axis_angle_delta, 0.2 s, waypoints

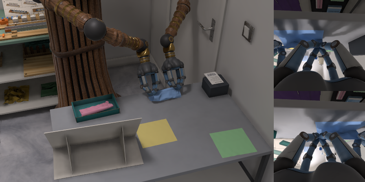R 596 166 51, 67 -14 -73, 65 59 48, 6, tips 0 -13 179, 12 0 179, 0 12 179, -12 0 179. L 629 320 52, 66 -14 -74, -36 80 -48, 5, tips 0 12 177, 12 2 177, 0 -12 177, -11 -1 176. Base. Camera 1887 -675 1296, -68 39 -62, 50 86 -1

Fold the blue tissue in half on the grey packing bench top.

right position: -1.8 0.4 -1.9; rotation: -0.21 -0.98 -0.02 15.6; gripper: 0.0; thumb: 0.0 0.1 0.0; index: -0.8 0.4 -0.5; middle: 0.1 -0.9 -0.5; ring: 0.5 0.1 -0.2
left position: -2.1 0.3 -1.9; rotation: -0.20 -0.98 0.00 16.0; gripper: 0.0; thumb: 0.0 -0.5 -0.3; index: -0.7 -0.3 -0.4; middle: 0.0 0.9 -0.5; ring: 0.7 0.1 -0.4
base: 0.0 0.0 0.0
